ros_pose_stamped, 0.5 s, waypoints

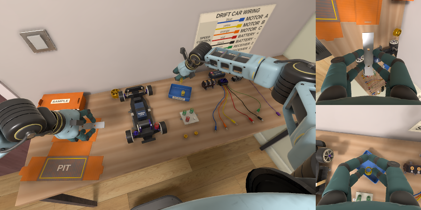R 650 -306 140, 49 6 -87, 12 -99 -1, 0, tips 19 -7 130, 19 7 130, -19 15 131, -19 -15 131. L 436 139 203, 37 -27 -89, 88 -22 43, 18, tips 19 17 131, 19 -17 131, -19 -16 131, -19 18 131. Base. Head -17 53. Camera 125 -22 656, 58 -18 -80, -29 -96 0
right_pose: {position: {x: 0.6503, y: -0.3058, z: 0.1401}, orientation: {x: -0.965, y: -0.058, z: -0.255, w: 0.018}}
right_gripper: {position: 0.0000}
right_thumb: {thumb_x: 0.0186, thumb_y: -0.0067, thumb_z: 0.1303}
right_index: {index_x: 0.0186, index_y: 0.0066, index_z: 0.1303}
right_middle: {middle_x: -0.0186, middle_y: 0.0153, middle_z: 0.1306}
right_ring: {ring_x: -0.0186, ring_y: -0.0149, ring_z: 0.1306}
left_pose: {position: {x: 0.4364, y: 0.1391, z: 0.2035}, orientation: {x: 0.779, y: 0.582, z: 0.070, w: 0.222}}
left_gripper: {position: 0.0178}
left_thumb: {thumb_x: 0.0186, thumb_y: 0.0168, thumb_z: 0.1309}
left_index: {index_x: 0.0186, index_y: -0.0172, index_z: 0.1308}
left_middle: {middle_x: -0.0186, middle_y: -0.0160, middle_z: 0.1313}
left_ring: {ring_x: -0.0186, ring_y: 0.0175, ring_z: 0.1309}
base: {forward: 0.0000, left: 0.0000, turn_left: 0.000}
head: {pan: -0.299, tilt: 0.920}

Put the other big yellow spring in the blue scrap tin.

right_pose: {position: {x: 0.6633, y: -0.3267, z: 0.0834}, orientation: {x: -0.965, y: 0.039, z: -0.258, w: -0.008}}
right_thumb: {thumb_x: 0.0186, thumb_y: -0.0051, thumb_z: 0.1297}
right_index: {index_x: 0.0186, index_y: 0.0033, index_z: 0.1286}
right_middle: {middle_x: -0.0186, middle_y: 0.0110, middle_z: 0.1290}
right_ring: {ring_x: -0.0186, ring_y: -0.0106, ring_z: 0.1290}
left_pose: {position: {x: 0.4366, y: 0.1402, z: 0.2033}, orientation: {x: 0.779, y: 0.582, z: 0.069, w: 0.223}}
left_gripper: {position: 0.0020}
left_thumb: {thumb_x: 0.0186, thumb_y: 0.0124, thumb_z: 0.1297}
left_index: {index_x: 0.0186, index_y: -0.0098, index_z: 0.1286}
left_middle: {middle_x: -0.0186, middle_y: -0.0072, middle_z: 0.1284}
left_ring: {ring_x: -0.0186, ring_y: 0.0101, ring_z: 0.1287}
base: {forward: 0.0003, left: 0.0005, turn_left: 0.000}
head: {pan: -0.292, tilt: 0.917}
